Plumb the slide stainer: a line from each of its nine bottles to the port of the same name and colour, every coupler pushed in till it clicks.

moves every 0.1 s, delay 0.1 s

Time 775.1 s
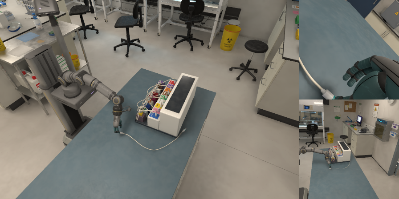C546 R441766431508600498470500405029t513518604i520561605m506559605e377704499

R503521500i499500500
R501520500t500507499i499498500m500496499
R500516500t500501500i500501500m500499500
R500512500t500506498i500497499m500497499
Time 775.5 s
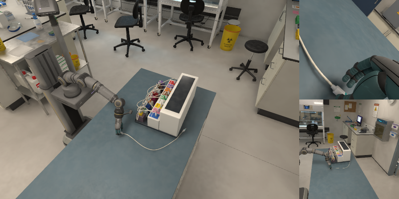C546 R443774431508600498471500404021t513523604i520558605m506556605e379708498

Rt500498500i500499500m500502500
Rm500502501
hold
Rt500498501
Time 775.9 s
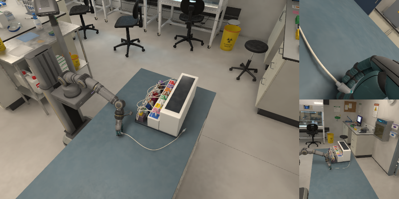C546 R443777431508600497471500404018t513524604i520556605m506555604e379709498

Rm500502501
hold
R499501499t500505500i500496500m500496500
R499502499t500506500
Rm500496500
Rt500505500i500496501m500496501
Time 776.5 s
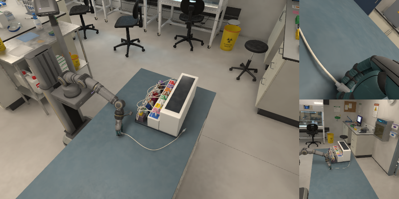C546 R443777431508600497471500404013t513526605i520553605m506552605e379709498

Rt500506500m500496501
Rt500500499i500495500m500501500
Rt500505498i500497499m500498499
Rt501512496i499495498m499496498
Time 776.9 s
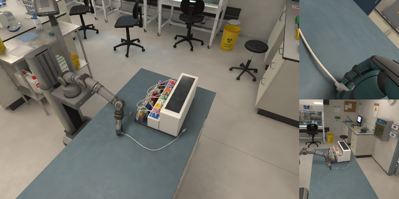C546 R443777431508600497471500404011t513527605i520550606m506551605e379709498

Rt502518494i499494497m499493497
Rt502518494i499493497m499492497
R500501500i499492497
R500496500
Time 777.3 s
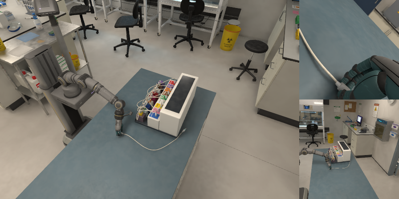C546 R443777431508600497471500404009t513529604i520550605m505550605e379710498

R500490500
R500478500
R500467500
R499456501
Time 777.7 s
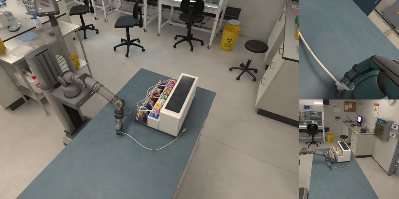C546 R443773431508600497471500404009t513529604i520550605m505550605e379709498

R498449502
R496441503
R494434504
R493428506500500499500e490475510
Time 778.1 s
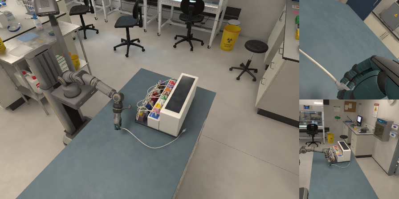C546 R442757432508600497471500404009t513529604i520550605m505550605e377703499

R493425507498500499500
R498426506493501496500
R504428505487503493500
R512431501479505488500
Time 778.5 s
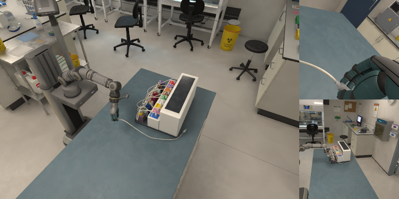C546 R441734434511599494470497405009t513529604i520550605m505550605e374695502

R518432498474506483500
R521432494471505478500
R521430492470504474500
R519427490471502470500
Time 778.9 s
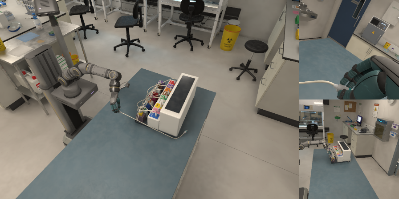C546 R446715433524592470464480409008t513530604i520549605m505551605e373690507

R517426490473500468500
R515426490476497467500i499496499m500497499
R512427491478494467500t499493503i501502502m501503503
R507446494484495476500t499496503i501499502m501500503
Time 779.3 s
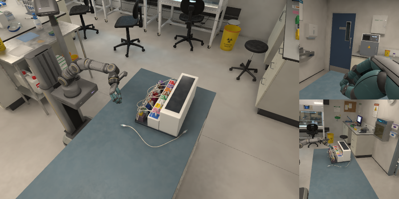C546 R452690429551567445453468418000t514539602i519546604m505544603e371686512

Rt499498503i500497501m500498502
R502490499t500500501m500499500
R501498499t501508497i499494498m499496498
Rt501514494i498492497m499492496
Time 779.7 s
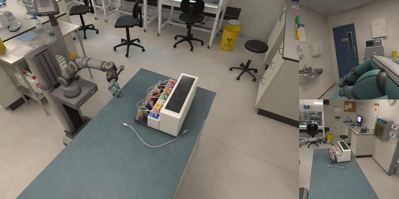C546 R455676427565547440450467420000t513535605i520544606m505544606e369683513

Rt502516493i498491496m499491496
Rt501506498i499496499m500496499
Rt500502500i500498500m501499500 B501496500
B504488500
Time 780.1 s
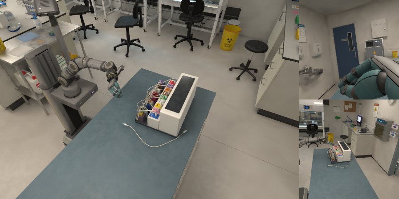C546 R455676427565546440450467420000t513538604i520543606m505542605e369683513

Rt500503499 B508476499
Rt500502499m500499500 B513464499
B516454499
Rt500503499 B519445499
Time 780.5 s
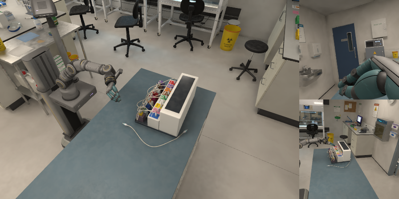C546 R453676416565546440450466420000t513536604i520542606m506542606e367683504

B521439498
B523434498
B524432498
B523432498
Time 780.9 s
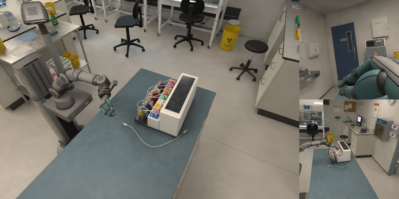C546 R449676394565546439449467420000t513536604i520542606m505542606e363683480

B522434498
B521438499
B519445499
Rm500498499 B516454499
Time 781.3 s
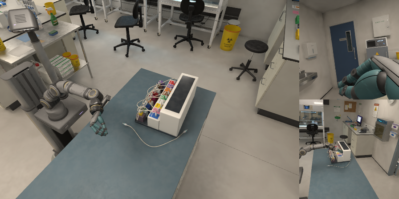C546 R443676362564546439449467421000t513536604i520542606m505542606e358683452

B513464499
B509475499
B505487499
hold
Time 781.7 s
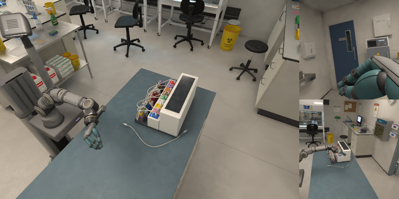C546 R440676348564547439449467421000t513536604i520542606m506542606e356683436

hold
Rt500503499
Rm499499499
hold
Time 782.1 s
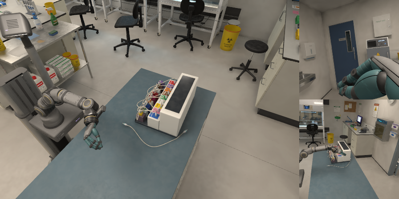C546 R440676348564546439449467421000t513536604i520542606m506542605e355683435

hold
Rt500504499i499498499
Rm500498499
hold
Rt500503499m500499500
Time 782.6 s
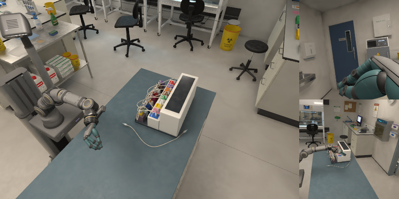C546 R440676348564546439449467421000t512536605i520541605m505542605e355683435

R502500497498497502500t500498500i501506502m501504501
R504500494496494505500t500487500i503515502m501515501
R508502491491488511500t500479500i501523501m500518500
R512505489487483516500t500480499i501520499m500519499
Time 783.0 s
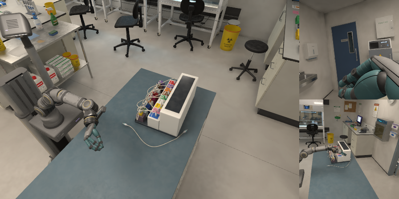C546 R441676347565547440453463420008t512529605i521549607m506551606e355683434

R517509492484478521500t501488499i499513497
R520513496483475523500
R523518504483473524500m500502500
R524522511484473524500i499501500
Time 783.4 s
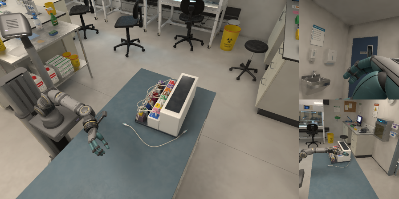C546 R447679345567552447482442420039t513514604i521565605m505565605e353682433

R525527519484472525500
R526530525485472524500
R525534531485471524500
R525537537486470524500
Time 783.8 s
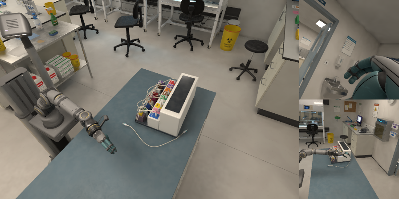C546 R454687350566560456518430431040t513513604i520566605m505566605e352682433

R523541543487469523500e493499491
R521542548487469523500e491499487
R518543552487468522500e491500487
R516543556487468521500e497501494
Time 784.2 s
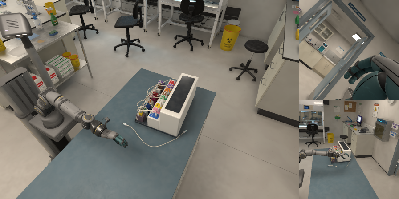C546 R462701365561573468560432458040t513513604i520566605m505566605e351681431

R513545560488467520500e501501499
R510547562489467520500
R506546565489466519500
R502547566489465519500
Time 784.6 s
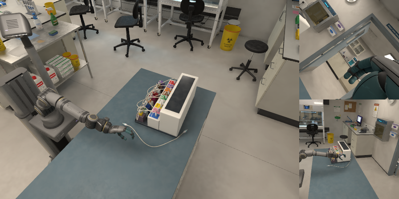C546 R466714382554581477581443488040t513513604i520566605m505566605e350682430

R498546567489465518500
R494545568490465517500
R489544568490464517500
R485543568490464516500
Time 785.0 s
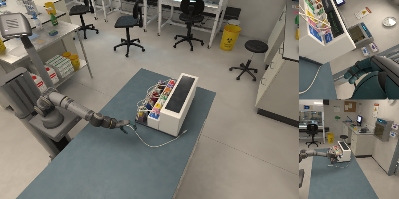C546 R466731407543589486587463532040t513513604i520566605m505566605e352682431

R481541567490463516500
R478540566491463515500
R474538565492463515500
R471536562492464514500
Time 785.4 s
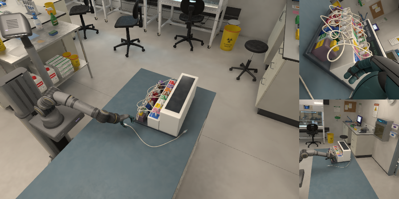C546 R459745429532594490571483568040t513513604i520566605m505566605e355683434

R471535555493467512500
R474534545494471510500
R481530532496479508500
R488525518498487505500
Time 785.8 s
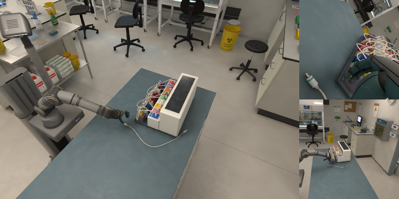C546 R451755445523597492547496588040t513513604i520566605m505566605e358685437

R494516509
hold
hold
R499500499500500500500
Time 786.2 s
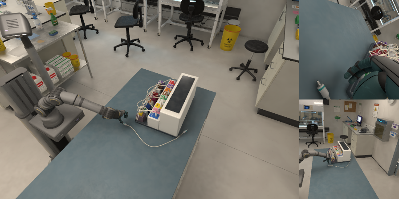C546 R448762450520598493536500593040t513513604i520566605m505566605e360687437

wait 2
R501503499500502500500t500505500i500495500m500495500
R501509500500503500500
R502517501500506500500i500495500m500495500
R503523501500508500500t500504500i500495500m500495500
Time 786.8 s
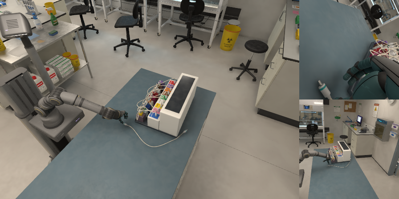C546 R448764450519598492538500593032t513517604i520561605m505561605e360687437

R502525501500507500500i500496500m500495500
R502524500500505500500t500503500i500497500
R501521500t500503500i500498500
R500519499t500502500
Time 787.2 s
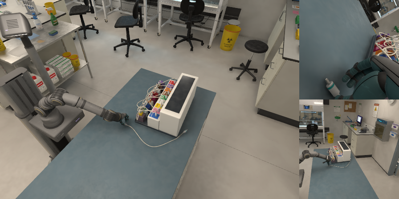C546 R449771450519598491544500590024t513520604i520557605m505556605e362689437

R499516499t500507499i500496499m500496499
R499512499t499500500i501500500m500499500
Rt500505499i500497499m500498499e503502503
Rt500498501i500502501m500502501
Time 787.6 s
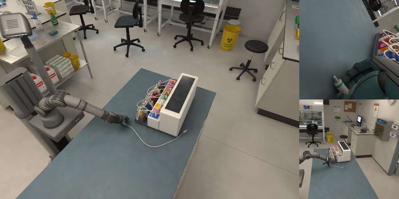C546 R449776450519598491545500589018t513524604i520555605m505554605e363691436

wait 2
Ri500503501m500501500
hold
R500502500t500506500i500496500m500495500
R501503500
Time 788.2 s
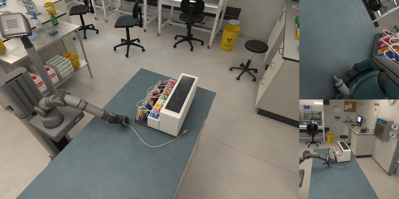C546 R449776450519598491545500589020t513522605i520555605m505556605e364691437

R501504500t500506500i500495500m500495500
Rt500505500i500495500m500494500
Rt500500499i500497500m500494500
Rt500505498i500498499m500498499
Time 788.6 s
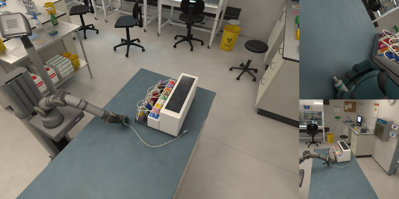C546 R449776451519598491545499589011t513527605i520551606m506551606e364691437

Rt501512496i499496498m500497497
Rt501518494i499493497m499495496
Rt501517494i499492497m499493496
hold
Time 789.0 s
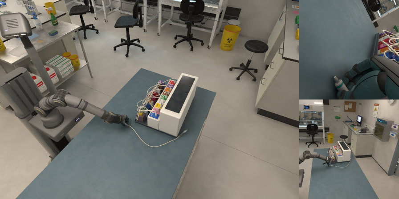C546 R449776451519598491545499589009t513529604i520551605m506550605e364691437

R499503497499500501500i499492498
R498503494
R496502489
R494502478498498501500
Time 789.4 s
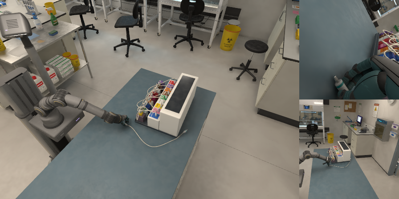C546 R449776450519598491545500589008t513530604i520551605m505550605e364691437

R491501468498496501500
R488501459499495501500
R486502453499494500500
R486502451500494500500
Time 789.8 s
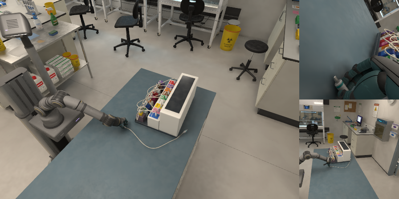C546 R447776443518598490542501591008t513529604i520551605m505550605e363692434

R486502450500493500500
R486502450500493500500
R485502450500493500500
R486503453499494500500
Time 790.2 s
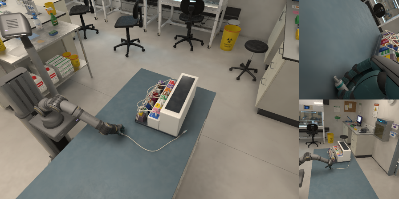C546 R443776428519598492536500593008t513529604i520551605m505550605e361694427

R488504459499495500500
R491505470
R494506480499498501500
hold
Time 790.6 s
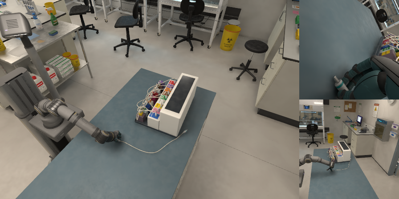C546 R439776415520598493530500595008t513529604i520551605m505550605e360697422

R498506493499499501500
hold
hold
hold
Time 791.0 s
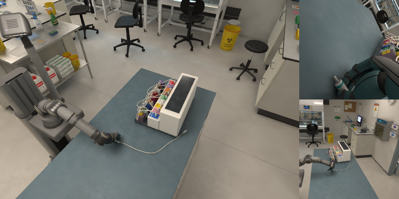C546 R438776413520598494529500596008t513529604i520551605m505550605e360698421

R500500499500500500500
hold
hold
Ri498491497
R500500500500500500500
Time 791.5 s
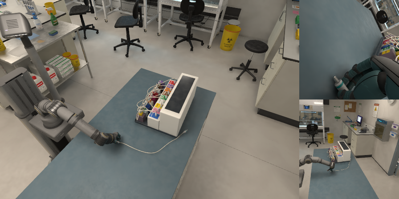C546 R438776413520598494530500596008t513529604i520551605m505550605e360698421

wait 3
Rt502514495m500493497
R500501499t501507498i500496499m500497499
R499504497499500500500t500499500i500501500m499500500
R499505497m500501500
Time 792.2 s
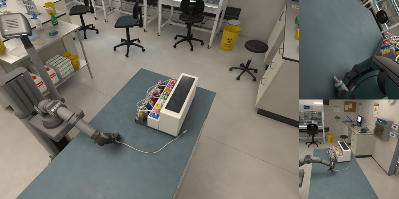C546 R439776413520598494530500596009t513529604i519550605m505550605e360698421

Rt500499500i500502500m500502500
Rt500499500i500503500m500503500
Rt500497500i500504501m500504500
R500505498t500490500i500511501m500509500
